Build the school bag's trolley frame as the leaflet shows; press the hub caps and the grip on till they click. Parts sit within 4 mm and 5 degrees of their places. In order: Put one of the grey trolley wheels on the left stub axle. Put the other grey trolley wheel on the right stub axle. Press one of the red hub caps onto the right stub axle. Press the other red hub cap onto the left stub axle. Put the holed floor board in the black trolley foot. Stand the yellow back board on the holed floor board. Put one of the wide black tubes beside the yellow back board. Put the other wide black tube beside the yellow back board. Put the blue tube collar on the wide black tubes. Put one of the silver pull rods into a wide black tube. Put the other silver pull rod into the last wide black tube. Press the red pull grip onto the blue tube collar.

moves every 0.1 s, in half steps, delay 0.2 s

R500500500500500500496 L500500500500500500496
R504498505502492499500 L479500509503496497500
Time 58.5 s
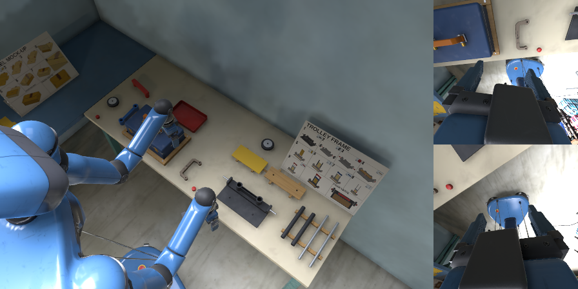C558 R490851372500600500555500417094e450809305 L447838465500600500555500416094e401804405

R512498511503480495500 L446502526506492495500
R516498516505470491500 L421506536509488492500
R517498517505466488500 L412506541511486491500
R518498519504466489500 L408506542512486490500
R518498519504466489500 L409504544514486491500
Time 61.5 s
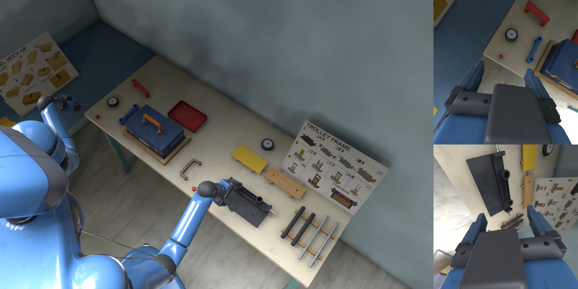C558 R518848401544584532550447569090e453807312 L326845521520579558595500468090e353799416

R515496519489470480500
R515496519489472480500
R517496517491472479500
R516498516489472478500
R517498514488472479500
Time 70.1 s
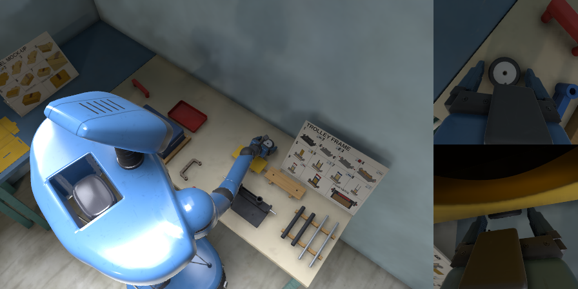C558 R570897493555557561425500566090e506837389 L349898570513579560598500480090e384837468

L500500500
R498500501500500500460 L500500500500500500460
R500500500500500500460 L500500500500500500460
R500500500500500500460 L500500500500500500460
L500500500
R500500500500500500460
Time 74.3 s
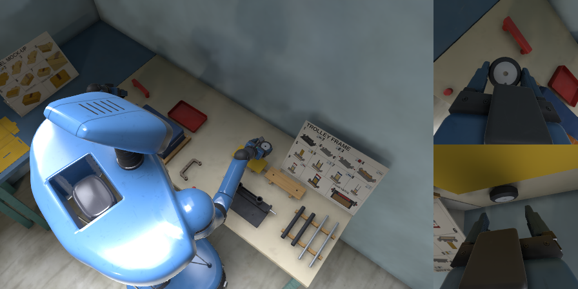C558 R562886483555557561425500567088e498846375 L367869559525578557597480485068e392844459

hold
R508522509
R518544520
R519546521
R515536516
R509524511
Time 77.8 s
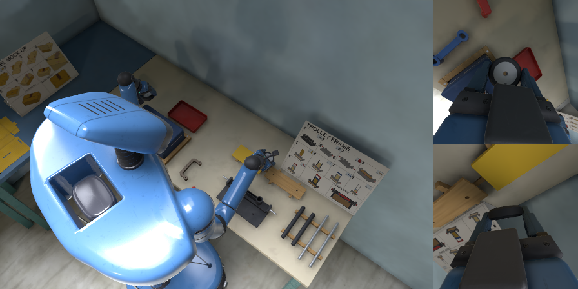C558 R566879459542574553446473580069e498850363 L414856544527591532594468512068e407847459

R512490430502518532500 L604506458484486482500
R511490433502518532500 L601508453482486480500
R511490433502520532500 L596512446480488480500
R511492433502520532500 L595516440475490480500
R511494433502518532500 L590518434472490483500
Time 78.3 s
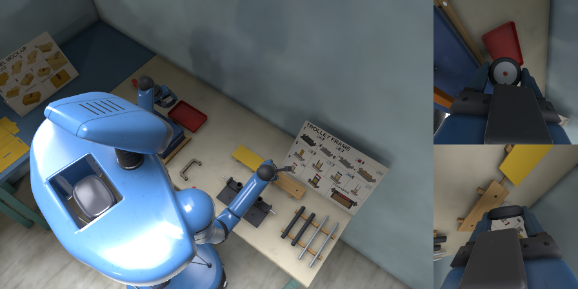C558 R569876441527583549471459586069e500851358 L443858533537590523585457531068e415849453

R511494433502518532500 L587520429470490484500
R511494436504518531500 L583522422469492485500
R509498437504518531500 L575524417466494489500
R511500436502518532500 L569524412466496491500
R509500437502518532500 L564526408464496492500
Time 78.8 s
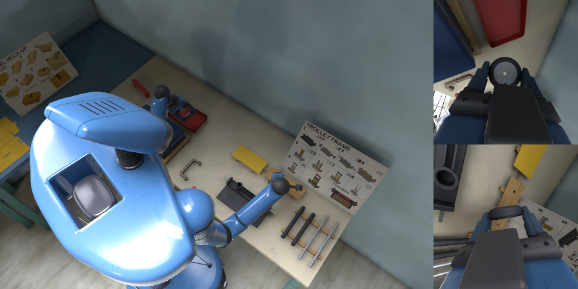C558 R572874422509587548500452588069e503851354 L467864513549587503575456550068e420852445

R509502437502518532500 L557528405462498496500
R509506437502518532500 L551530402461500499500
R507510438502518532500 L544532399462500501500
R507514441504518531500 L541534399463500502500
R505520442504518531500 L547534404467496500500
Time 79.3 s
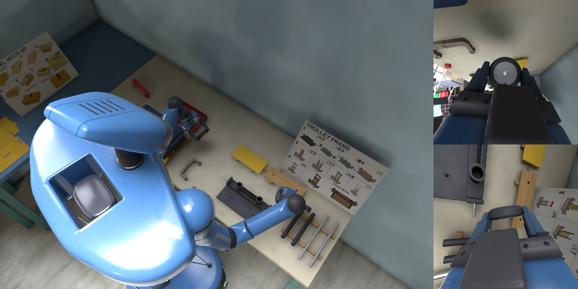C558 R575875405491586550530455584069e509850350 L484872488552582475572474565068e420853437

R503528443502518532500 L555536412471492495500
R503546446501518531500 L558540414473492491500
R499562455500516526500 L557542415476490492500
R495564474501510516500 L545548416477490494500
R493554490500504507500 L533552419480490494500
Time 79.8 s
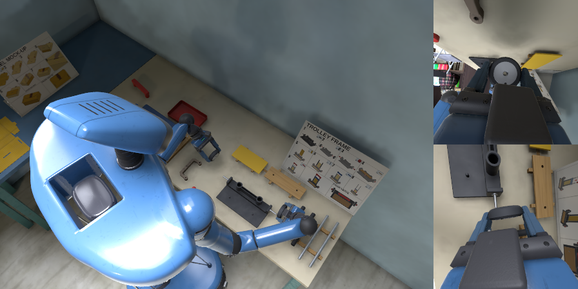C558 R576884390475580555556466576069e513849345 L499882463556570456568492573068e418854428

R496530498499502503500 L514548434487494494500
R497508499 L498540453492496495500
L495524477
L497508492
hold
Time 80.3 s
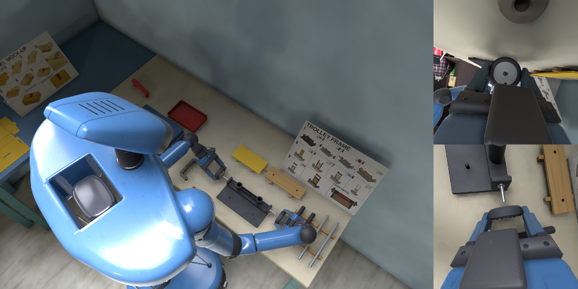C558 R575894387472578556560469573069e513849344 L504894445561561450563500578068e411855420

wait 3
R500500500
hold
hold
R496500505 L506502498
R490498511 L513500494
R487498513 L513500491
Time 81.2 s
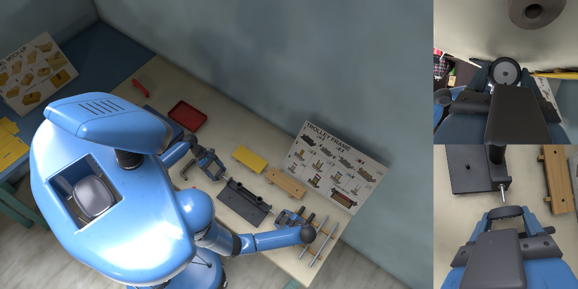C558 R575894387472578556560469573069e513849344 L504894444562561450563500578068e410854419

R487498513 L512500490
R484500513 L512500490
R484502513 L516502487
hold
R498502501 L503502498
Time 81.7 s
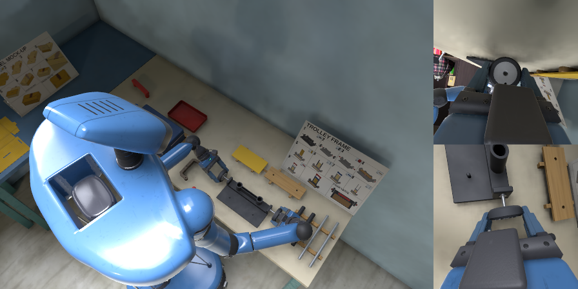C558 R571893391472578556560469573069e510850344 L508894442562561450563500578068e410855420

R500502500500498500500
hold
R500502500500500500500
R498502501 L502502499
R489502509 L510502493
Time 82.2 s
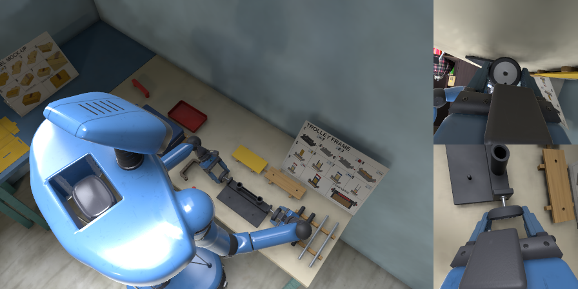C558 R571893391471578556560469574069e509850344 L509894441562561450563500578068e411855420

R482502516 L519502485
R483502514 L517502486
R488502510500500500511 L512502490500500500511
R493502507 L508502495
hold
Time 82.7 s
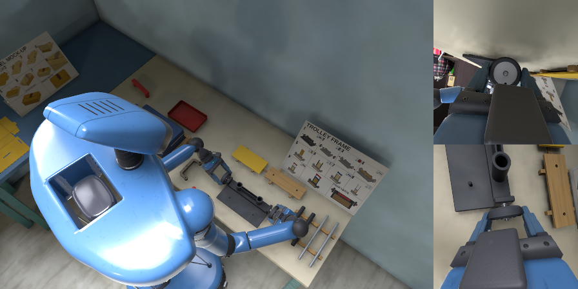C558 R568893394472578556560469574069e507851345 L512894439561561450563500578068e411855421

hold
hold
L500500500
hold
hold
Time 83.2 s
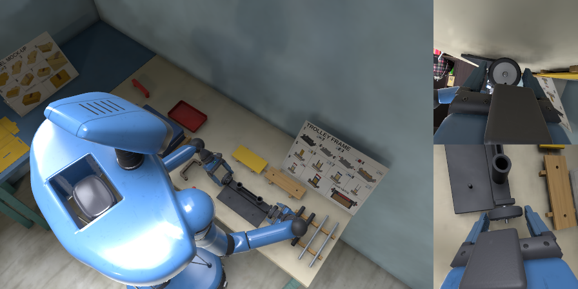C558 R567894394472578556560469574080e506852345 L513894438561561450563500578079e411855421

R521480481 L479478519
R540458467500502500500 L456456538
R537446473499510503500 L447436544
R524444489498520508464 L446422542503500501500
R505452504497528514500 L444418542506498498500
R489466512495530518500 L440420544511496498464
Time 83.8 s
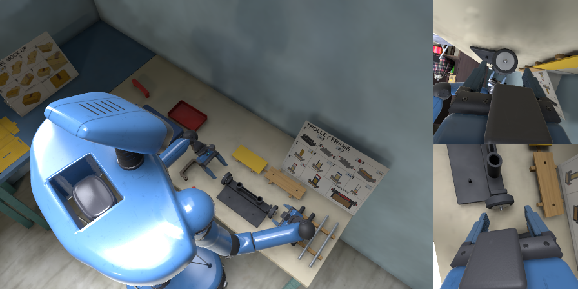C558 R574885390474577558564470570080e511850344 L504883446562561451563499578079e410855419

R478476517496530519500 L434426545514496496500
R473480518497530521500 L429432549517496496500
R473482518495530522500 L429438556520492494500
R470486517494528523500 L432442561524488494500
R468488516496528524500 L438446567526484492500
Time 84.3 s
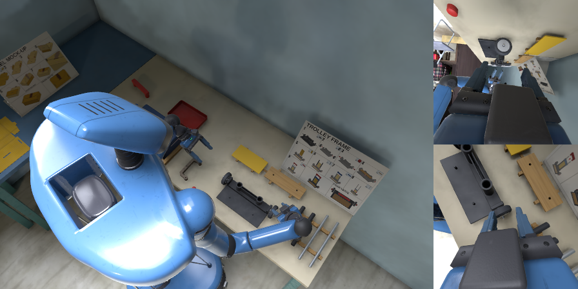C558 R570876393477576561586486549044e507851344 L486863458566565462559487580067e410854417

R468488516498528525500 L444450572529482490500
R468488516496526527500 L446454574531482489500
R465490516493524526500 L443456573533482493500
R462492515493524526500 L437460575534482497500
R462492515494526528500 L431464574535482499500
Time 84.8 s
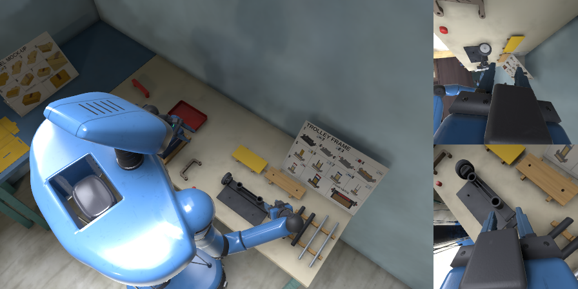C558 R561873397476573563596510525044e501853344 L469849477575565491544461581043e412854416

R462492515494524528500 L426468570534484501500
R461494514493522526500 L420472567535484506500
R460494512491524527500 L414476566535484510500
R460494512493524529500 L409480562533486514500
R458496513493522529500 L402484559531488518500
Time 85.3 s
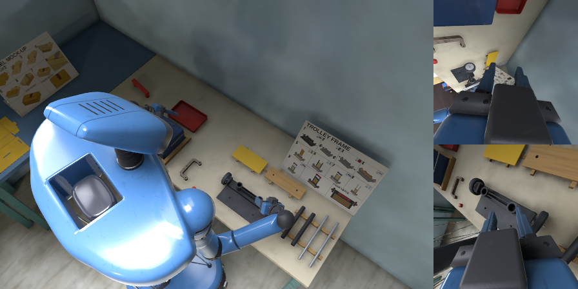C558 R550871401472572564594535501044e494854343 L448840496573564524533436570043e414855422

R457498511490520528500 L400490556531488522500
R457496511490520528500 L397496551529488526500
R457498511488520529500 L393502544524490530500
R456498510488520529500 L391508538519492533500
R458500508488520529500 L390514533516494535500
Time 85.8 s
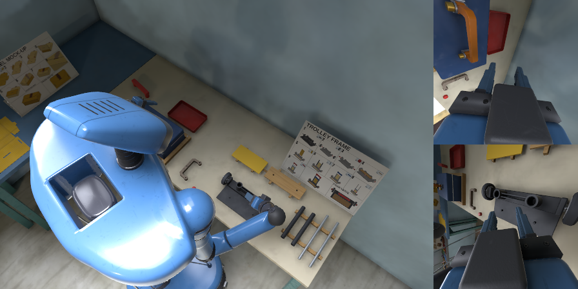C558 R538870404467570564578558477044e487854341 L421837510556567549541426554043e411854429

R455500508487520528500 L389524527510496537500
R459500507486518526500 L396526520505496537500
R474500505492510517500 L436518511504498524500
L476506504501498509500
hold
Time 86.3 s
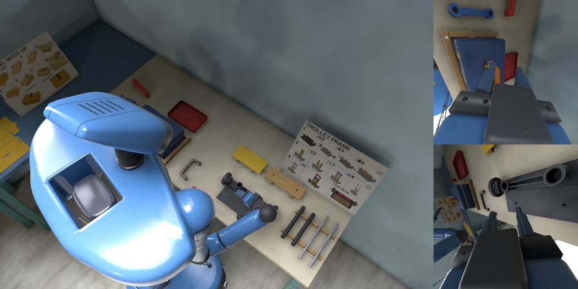C558 R527870407460568561556571457044e481855339 L393842517532575558560437549043e406854435

hold
R479500501493508512500 L457520504497502517500
R460502505485514524500 L410540509495502532500
R452502507483518528500 L393544520495500537500
R455502508484518527500 L394540531500498536500
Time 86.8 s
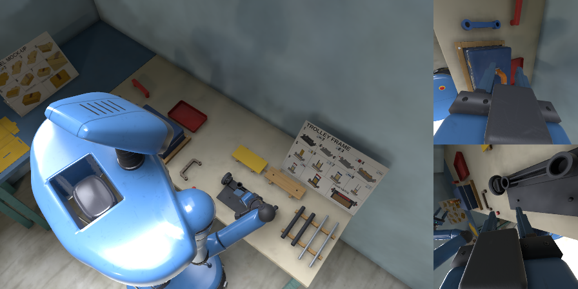C558 R524871407458568561548573452044e480855339 L385846518524579557567444549043e405853436

R459502510484520527500 L398538541502496537500
R463502512484520527500 L400538544504496538500
R463502512483522525500 L401542543504496538500
R461502514483522525500 L403548542500496536500
R462502515485520524500 L408556541499494534500
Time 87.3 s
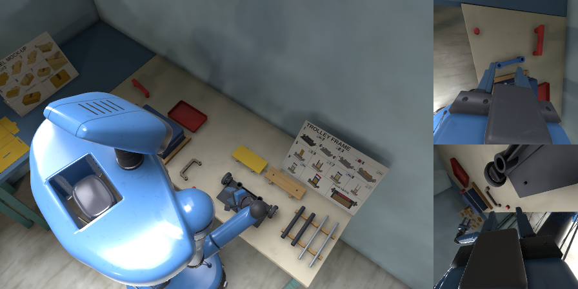C558 R512871410452566558518572433044e475854336 L357857527496582557581469551043e400852440

R462504515485520524500 L415564539497494533500
R462504515483522525500 L428576533494496528500
R462504515483522525500 L441582527495498522500
R463506512483520525500 L462574518498498516500
R463508512481520526500 L480560510498498508500
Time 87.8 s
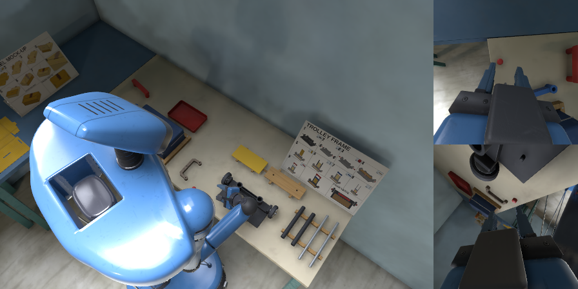C558 R501872414448564557487560421044e472854331 L334875537471580553584495554043e398851444

R462508515481520526500 L493534504
R462510515483520525500
R462510515482520524500
R462512515480518525500
R462514515480518525500
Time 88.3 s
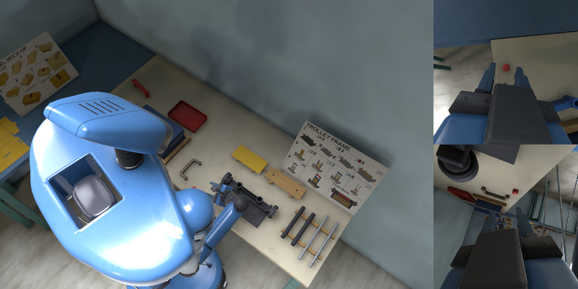C558 R491875418444561557459539418044e470853327 L330886539466579551584500555043e397850445

R462518515480520525500
R460524516480520525500
R460530516480518525500
R467536515486514519500
R476538511490508511500 L500500500
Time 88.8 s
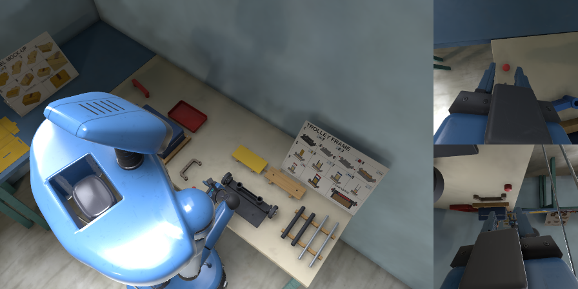C558 R480880422440558555438511422044e471852323 L330886539466579551584500555043e397850445

R487524506494504506500
hold
hold
hold
hold
hold
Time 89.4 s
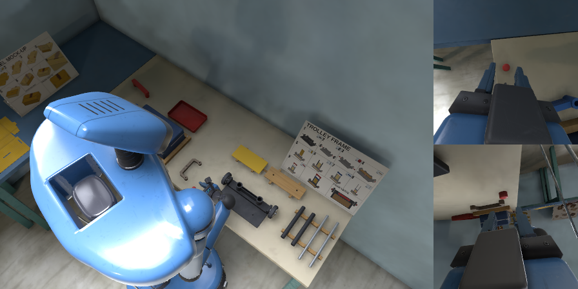C558 R475887424439557555433500425044e473852322 L330886539466579551584500555043e397850445

hold
R488522510 L496524512
R477542520 L493548522
R478544521 L493552522
R482536516 L495542518
R488524510 L496526512
R494514506 L498516504
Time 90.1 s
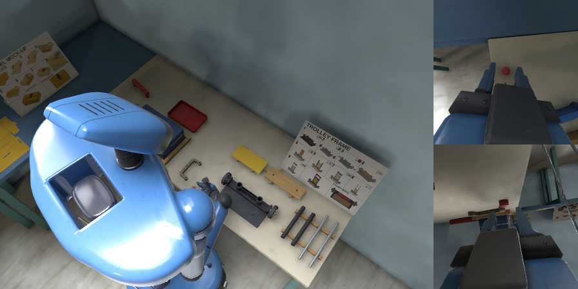C558 R471894427439557554434500425044e475853323 L329894543466579551584500555043e396849448

R498506501
L500500500
hold
R498500501500500500460 L500500500500500500460
R498500501500500500460 L500500500500500500460
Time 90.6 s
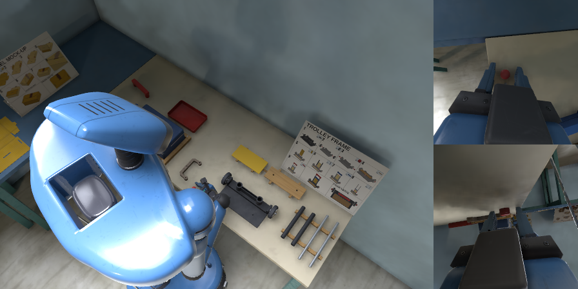C558 R470898429439557555433500425044e476853324 L328898544466579552584500555043e395849449

R500500500500500500460 L500500500500500500460
hold
R500500500500500500466 L500500500500500500460
hold
hold
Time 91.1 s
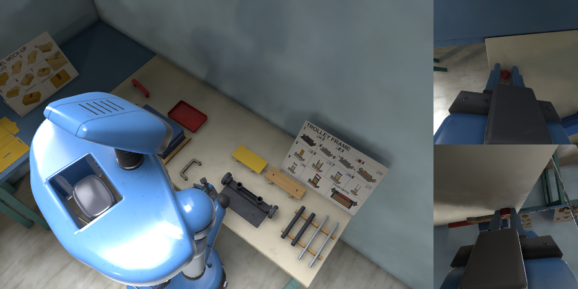C558 R469898429439557555433500425021e476853324 L328898544466579551584500555021e395849449

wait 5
R512472490 L505470490
R526444478502498499500 L513438480
R538434478507494493500 L521416477501500497500
R544436483512488485500 L527404480503500493500
R546452489517484479500 L542406477505502485500
